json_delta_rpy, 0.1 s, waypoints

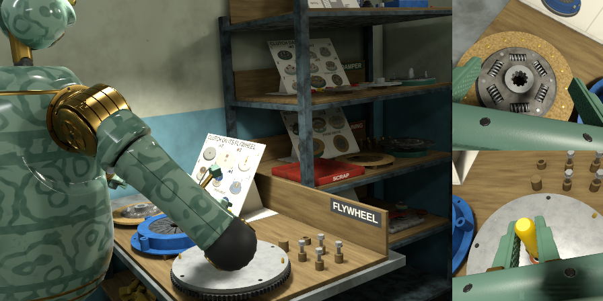R 439 -167 178, 82 4 -58, 5 -100 0, 19. L 571 426 146, 76 1 -65, 2 -100 0, 110. Base. Camera -384 -945 577, 72 67 -19, 67 -74 -7

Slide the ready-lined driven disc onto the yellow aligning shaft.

{"right": {"position": {"x": -1.7, "y": 1.1, "z": -5.1}, "rotation": {"roll": -0.3, "pitch": -0.2, "yaw": 0.2}, "grip": 0.00}, "left": {"position": {"x": 0.5, "y": -0.1, "z": -0.7}, "rotation": {"roll": 0.0, "pitch": 0.1, "yaw": 0.4}}, "base": {"forward": 0.3, "left": 0.0, "turn_left": 0.0}}
